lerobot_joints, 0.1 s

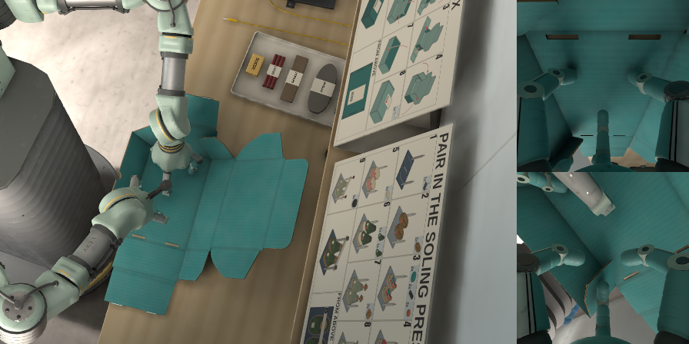R joints 88 26 -106 105 -104 68 -58, 436 -16 63, -10 32 -94, 41 -85 -33, 48, tips 0 -32 134, 28 16 133, -27 16 133. L joints 95 27 -121 104 -108 61 94, 469 100 21, 1 -14 -99, 81 58 -8, 74, tips 0 45 147, 39 -23 147, -39 -23 146. Torso joints 338. Base. Camera 804 -390 1593, -8 34 -94, 94 33 4
{"right_j1.pos": 88.2, "right_j2.pos": 25.7, "right_j3.pos": -105.5, "right_j4.pos": 104.8, "right_j5.pos": -104.3, "right_j6.pos": 67.5, "right_j7.pos": -57.8, "right_grip.pos": 34, "right_thumb_x.pos": 0.0, "right_thumb_y.pos": -32.5, "right_thumb_z.pos": 133.5, "right_index_x.pos": 28.2, "right_index_y.pos": 16.2, "right_index_z.pos": 133.3, "right_middle_x.pos": -27.1, "right_middle_y.pos": 15.9, "right_middle_z.pos": 133.0, "left_j1.pos": 94.6, "left_j2.pos": 27.3, "left_j3.pos": -121.4, "left_j4.pos": 103.6, "left_j5.pos": -107.7, "left_j6.pos": 61.3, "left_j7.pos": 94.2, "left_grip.pos": 52, "left_thumb_x.pos": 0.0, "left_thumb_y.pos": 44.6, "left_thumb_z.pos": 146.6, "left_index_x.pos": 38.9, "left_index_y.pos": -22.6, "left_index_z.pos": 146.6, "left_middle_x.pos": -39.2, "left_middle_y.pos": -22.5, "left_middle_z.pos": 146.3, "t1.pos": 338.5, "forward.pos": 0.0, "left.pos": 0.0, "turn_left.pos": 0.0}

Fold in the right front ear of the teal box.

{"right_j1.pos": 88.0, "right_j2.pos": 25.2, "right_j3.pos": -105.7, "right_j4.pos": 105.0, "right_j5.pos": -104.9, "right_j6.pos": 67.3, "right_j7.pos": -57.2, "right_grip.pos": 33, "right_thumb_x.pos": 0.0, "right_thumb_y.pos": -32.4, "right_thumb_z.pos": 134.2, "right_index_x.pos": 27.8, "right_index_y.pos": 16.1, "right_index_z.pos": 132.9, "right_middle_x.pos": -27.0, "right_middle_y.pos": 14.9, "right_middle_z.pos": 132.9, "left_j1.pos": 93.3, "left_j2.pos": 27.8, "left_j3.pos": -121.5, "left_j4.pos": 103.4, "left_j5.pos": -108.7, "left_j6.pos": 59.9, "left_j7.pos": 94.9, "left_grip.pos": 52, "left_thumb_x.pos": 0.0, "left_thumb_y.pos": 47.1, "left_thumb_z.pos": 147.5, "left_index_x.pos": 37.1, "left_index_y.pos": -21.8, "left_index_z.pos": 147.9, "left_middle_x.pos": -39.1, "left_middle_y.pos": -22.6, "left_middle_z.pos": 146.3, "t1.pos": 338.1, "forward.pos": 0.0, "left.pos": 0.1, "turn_left.pos": 0.0}
